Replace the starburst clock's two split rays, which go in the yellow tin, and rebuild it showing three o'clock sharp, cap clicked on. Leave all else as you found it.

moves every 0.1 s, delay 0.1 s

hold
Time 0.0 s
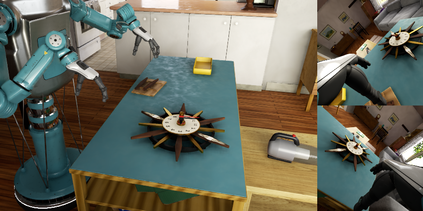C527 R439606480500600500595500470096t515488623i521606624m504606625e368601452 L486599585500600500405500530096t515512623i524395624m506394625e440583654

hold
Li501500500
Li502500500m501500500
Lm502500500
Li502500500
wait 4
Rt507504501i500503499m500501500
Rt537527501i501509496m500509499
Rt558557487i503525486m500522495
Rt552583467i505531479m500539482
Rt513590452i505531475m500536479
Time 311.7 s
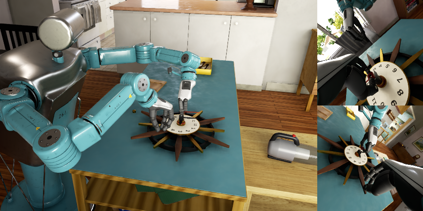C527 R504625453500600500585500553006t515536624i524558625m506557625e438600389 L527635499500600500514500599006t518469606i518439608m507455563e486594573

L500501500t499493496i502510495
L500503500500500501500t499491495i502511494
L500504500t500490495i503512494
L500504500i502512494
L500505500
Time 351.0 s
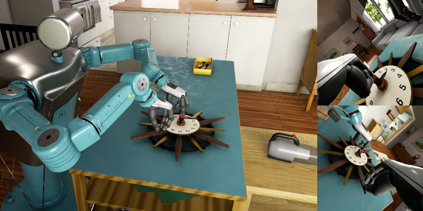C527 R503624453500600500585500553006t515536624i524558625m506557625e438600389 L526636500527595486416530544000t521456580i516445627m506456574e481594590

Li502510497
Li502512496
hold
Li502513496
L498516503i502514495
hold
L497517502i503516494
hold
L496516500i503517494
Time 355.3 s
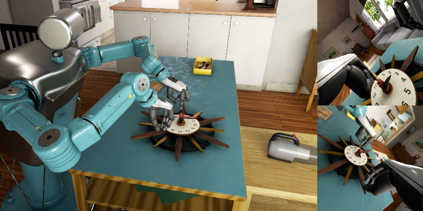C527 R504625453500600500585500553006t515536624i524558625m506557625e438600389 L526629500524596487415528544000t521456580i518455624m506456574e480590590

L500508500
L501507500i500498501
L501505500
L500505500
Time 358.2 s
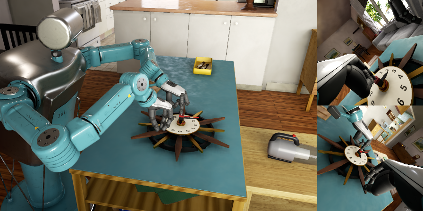C527 R503624453500600500585500553006t515536624i524558625m506557625e438600389 L526634500527595486416531544000t521456580i517452624m506456574e480594591

hold
Li499495501
L500523502
hold
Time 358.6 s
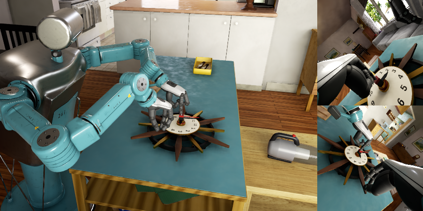C527 R503624454500600500585500553006t515536624i524558625m506557625e438600389 L526634500527595486416531544000t521456580i517453624m506456574e480594591

L501523501
L501523501
hold
Li499495502
hold
Li499493502
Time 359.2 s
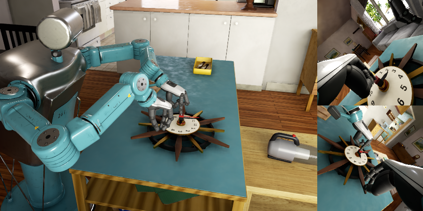C527 R503624454500600500585500553006t515536624i524558625m506557625e438600389 L526634500527595485416531544000t521456580i517453624m506456574e480595591

hold
L500524502i499496501
L500524503i499495501
L500524503i499496501
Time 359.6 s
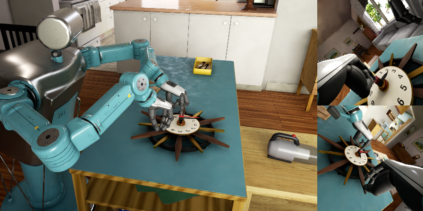C527 R503624453500600500585500553006t515536624i524558625m506557625e438600389 L526634500527595485416531544000t521456580i517451625m506456574e480595591

Li499496501
L500523502
Li499497501
Li499498501
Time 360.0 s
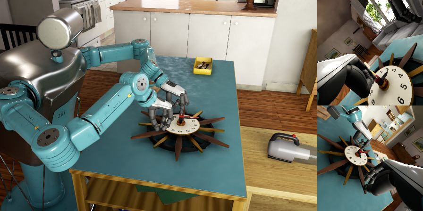C527 R503624454500600500585500553006t515536624i524558625m506557625e438600389 L526635502527595486415530544000t521456580i517451624m506456574e480595592

L502502500501500500500
Li499498501
hold
L500502498500500501500
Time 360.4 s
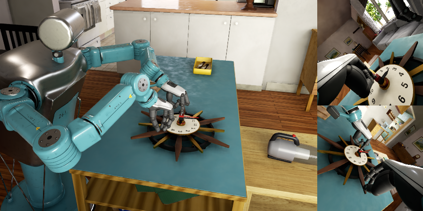C527 R504625453500600500585500553006t515536624i524558625m506557625e438600389 L526635502527595486415531544000t521456580i517451625m506456574e480595592

L500502498
R500502498 L500501499
R498501493 L500499499i500499500
R496500486 L500496499
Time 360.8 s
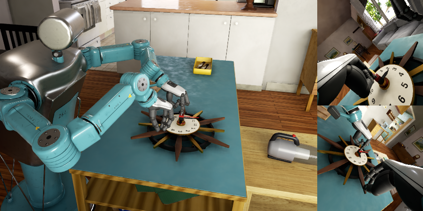C527 R503624453500600500585500553006t515536624i524558625m506557625e438600389 L526635502526595486415530544000t521456580i517450625m506456574e480595592

R493500477 L500490500i500501500
R490500469 L501486496501503500500
R487498461 L503486484505511502500i501505499
R486498456 L505488469509521504500i500502499
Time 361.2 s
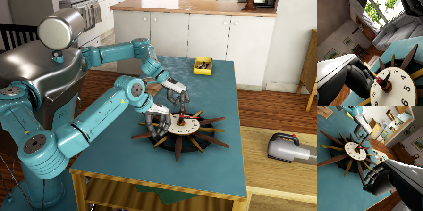C527 R500624442500600500585500553006t515536624i524558625m506557625e432601384 L527630500526596487417529547000t521456580i517451625m506456574e480593592

R486498457 L507494457511530506500
R487499462 L508500451511536507500
R490499469 L509505451510536507500i500500501
R492499474e481497491 L508507454508534507500i500502500
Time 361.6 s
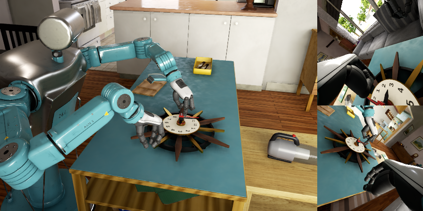C527 R494623425500600500585500553006t515536624i524558625m506557625e419601376 L529628482512599494444512582000t521456580i517453624m506456574e484588577

R494500480500500500500 L507510460506530507500i500501500
R495500485 L506512466505526506500i500499500
R498500492 L504514476503518504500
R499500497 L502513486501511502500i500499500
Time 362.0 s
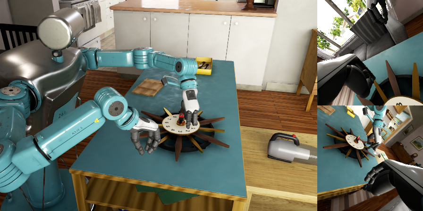C527 R491622417500600500585500553006t515536624i524558625m506557625e413601373 L530632466501600500482501598000t521456580i517453624m506456574e485592549

R500500500 L502508495500505501500
Li500498501
Li500498501
hold
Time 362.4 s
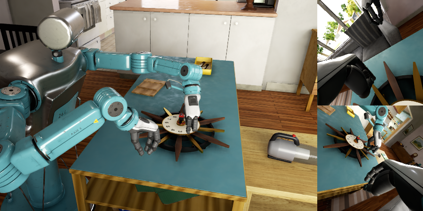C527 R491622417500600500585500553006t515536624i524558625m506557625e412601373 L531635464499600500488500599000t521456580i518454624m506456574e483595540

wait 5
Lt500500501i499498501
Lt499501514i498486504m500500508
Lt497514535i499466504m499492528
Lt495541542i501452501m498465546
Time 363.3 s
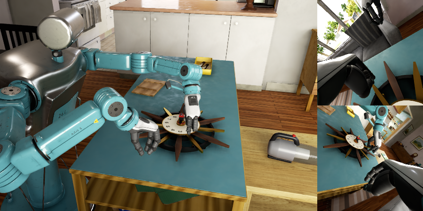C527 R491622417500600500585500553006t515536624i524558625m506557625e412601373 L531635464499600500488500599000t521456587i517446626m506457579e484594540

Lt495553530i504457498m498443542
Lt497542512i502468495m499452524
Lt499523499i503483496m499466505
Lt500509498m500485500
